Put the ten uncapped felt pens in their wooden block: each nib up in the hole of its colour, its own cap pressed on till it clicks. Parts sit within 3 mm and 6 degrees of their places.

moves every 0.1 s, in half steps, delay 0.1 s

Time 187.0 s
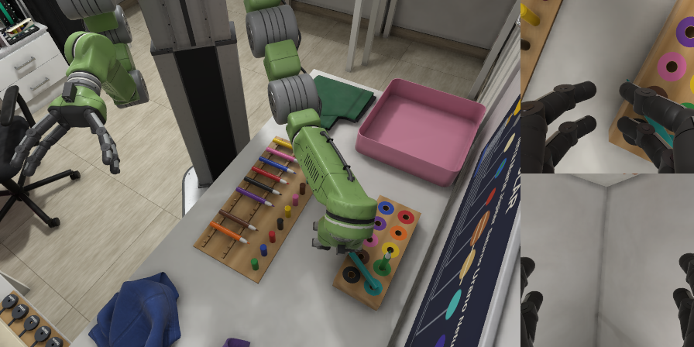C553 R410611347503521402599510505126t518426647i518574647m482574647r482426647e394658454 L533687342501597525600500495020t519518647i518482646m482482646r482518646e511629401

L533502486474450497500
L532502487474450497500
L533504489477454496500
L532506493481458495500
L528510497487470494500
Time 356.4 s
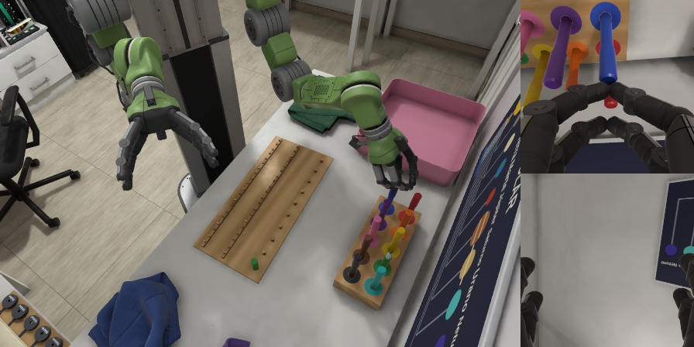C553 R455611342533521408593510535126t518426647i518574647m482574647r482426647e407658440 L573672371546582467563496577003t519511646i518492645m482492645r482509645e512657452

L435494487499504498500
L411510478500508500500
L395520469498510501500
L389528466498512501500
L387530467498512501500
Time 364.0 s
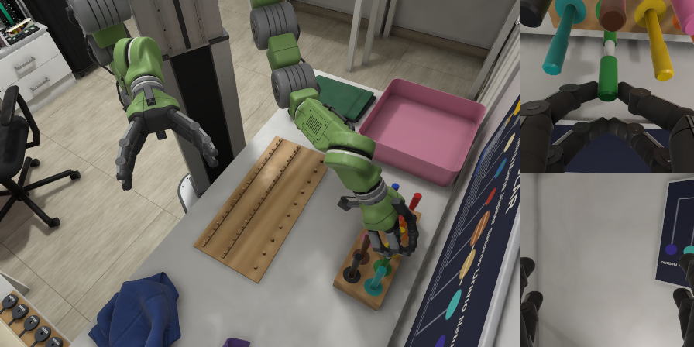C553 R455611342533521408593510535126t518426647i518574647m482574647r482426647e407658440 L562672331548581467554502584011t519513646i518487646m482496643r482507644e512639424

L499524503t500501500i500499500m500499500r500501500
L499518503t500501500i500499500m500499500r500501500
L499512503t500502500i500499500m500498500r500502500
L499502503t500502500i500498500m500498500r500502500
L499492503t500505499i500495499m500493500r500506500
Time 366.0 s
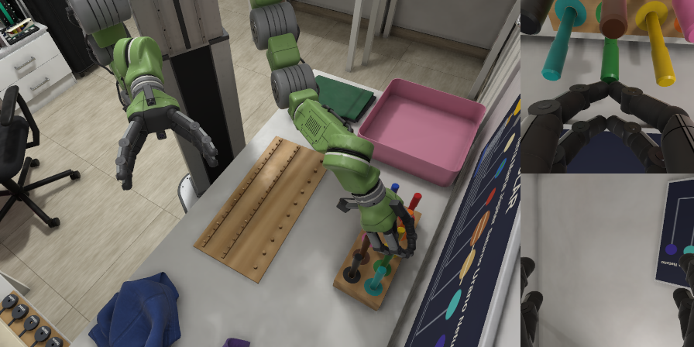C553 R455611343533521408593510535126t518426647i518574647m482574647r482426647e407658440 L562672331549580466554503584000t518509647i518495646m482494647r482506647e511639424

L499542506t500490496i500513495m500515494r500485494
L499542506t500485493i500518491m500521489r500479489
Li500519491m500522489r500478488
L502540506
Lt501484493
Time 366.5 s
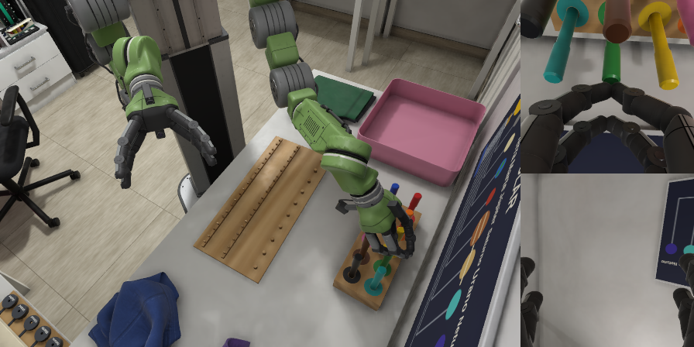C553 R454611343533521408593510535126t518426647i518574647m482574647r482426647e407658440 L562673330549580465555503584000t518509647i518497645m482495647r482505647e511639424

L502536506
L502516506t501491495i500510495m500513493r500487492
L502494506t500503498i500493501m500497498r500503498
L500482507t500511499i500482502m500486499r500514499
L489472509499502498500t500512500i500482502m500485500r500514500
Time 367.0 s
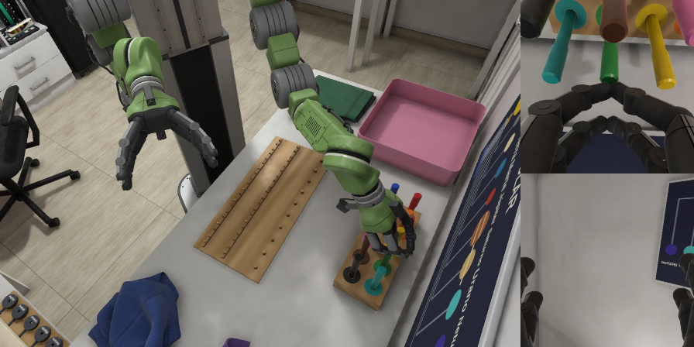C553 R455611342533521408593510535126t518426647i518574647m482574647r482426647e407658440 L562672331548581467554502584000t518510646i518496645m482494646r482507646e511639424

L463468523499504498500t500509501r500512501
L436468538500508500500t500501501i500496501m500496501r500504501
L412474551502512499500t500504500i500494500m500494500r500506500
L397480558502516499500t500510500i500490500m500490500r500510500
L391486559502516499500t500515500i500485500m500484500r500516500
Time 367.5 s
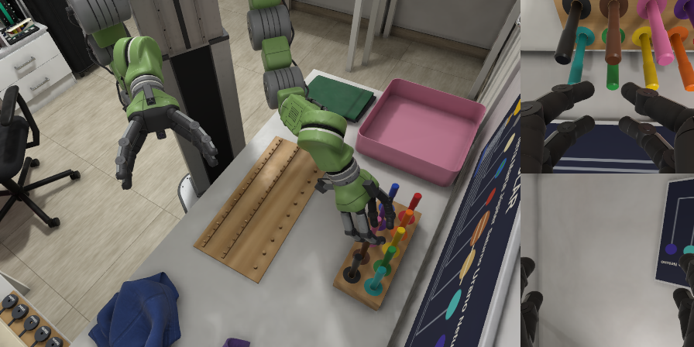C553 R455611343533521408593510535126t518426647i518574647m482574647r482426647e407658440 L544665341546581462562502578030t518523646i518477647m482477646r482523646e503647433

L389486561502516499500t500515500i500485500m500485500r500516500
L388488562503516501500r500511500
L388490562503518501500
L395492559502516499500
L407494552502514499500
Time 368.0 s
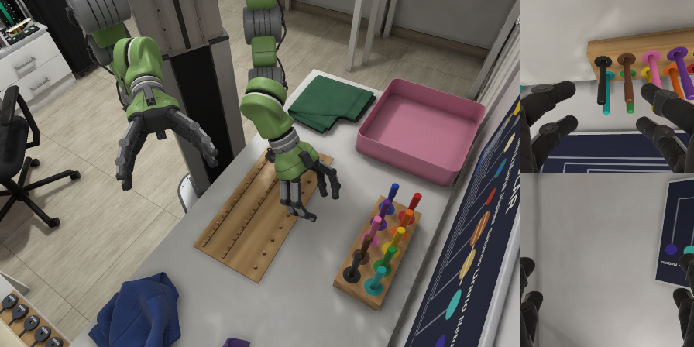C553 R455611343533521408593510535126t518426647i518574647m482574647r482426647e407658440 L515662356540580456573501568059t518538646i518463647m482463646r482538647e492655447

L432496538503508501500m500499500
L457498525
L479500511
hold
hold
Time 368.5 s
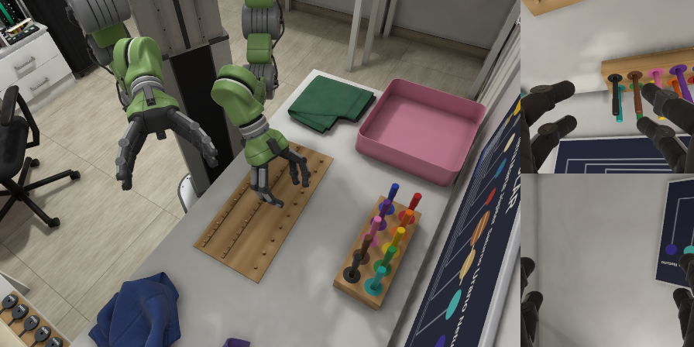C553 R455611342533521408593510535126t518426647i518574647m482574647r482426647e407658440 L504661362539581455576500565060t518538646i518463647m482462646r482538647e489656451

L499498503500502500500
hold
hold
L501500502
hold
hold
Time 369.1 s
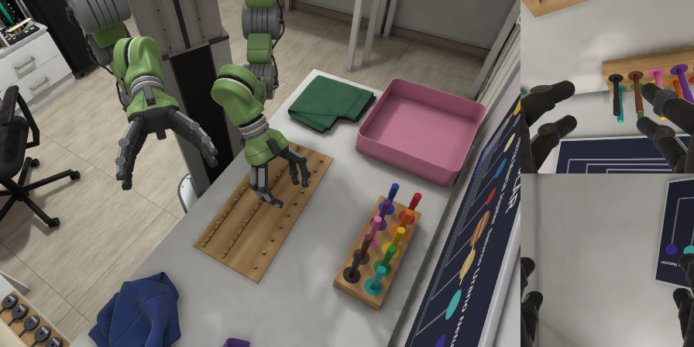C553 R455611343533521408593510535126t518426647i518574647m482574647r482426647e407658440 L504661362538581455576500565060t518538646i518463647m482462646r482538647e489656451

hold
hold
hold
hold
hold
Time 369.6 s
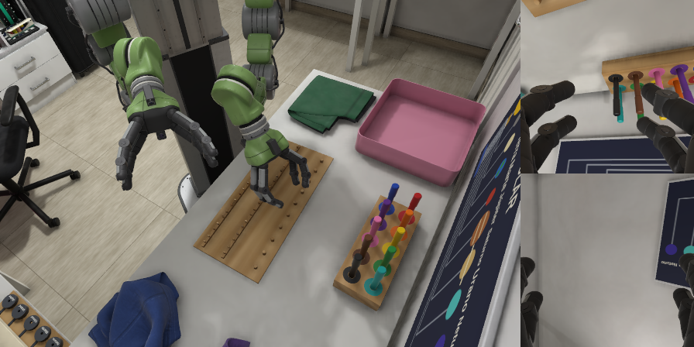C553 R455611342533521408593510535126t518426647i518574647m482574647r482426647e407658440 L504661362538581455576500565060t518538646i518463647m482462646r482538647e489656451

hold
hold
hold
hold
hold
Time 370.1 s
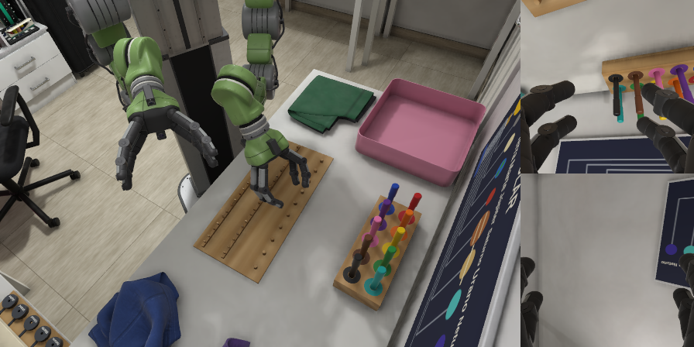C553 R455611342533521408593510535126t518426647i518574647m482574647r482426647e407658440 L504661362538581455576500565060t518538646i518463647m482462646r482538647e489656451

done
